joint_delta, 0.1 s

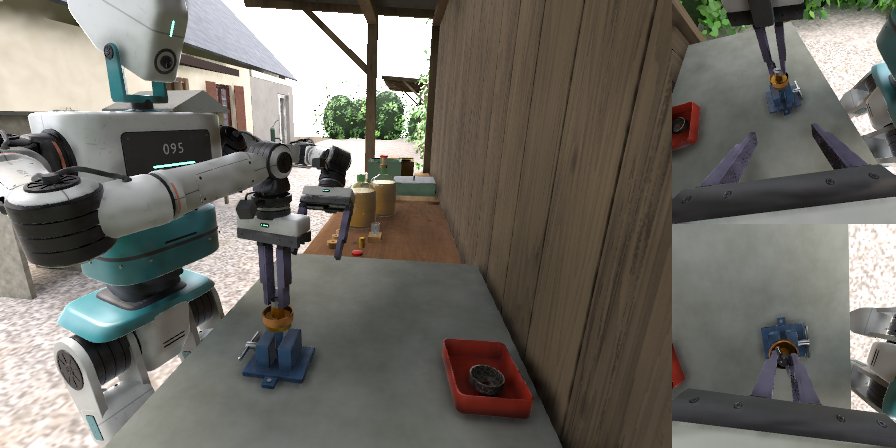R joints 83 15 -82 100 -95 98 -8, 401 -11 145, 0 0 -100, -100 -4 0, 22. L joints 41 79 -44 127 -73 61 -42, 367 186 168, 11 -63 -77, -98 -18 0, 100. Torso joints 375. Base. Camera 793 -497 473, -46 84 -28, 88 48 0

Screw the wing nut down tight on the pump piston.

R498505502504498498528478 L500499500500499500501500 B500500500
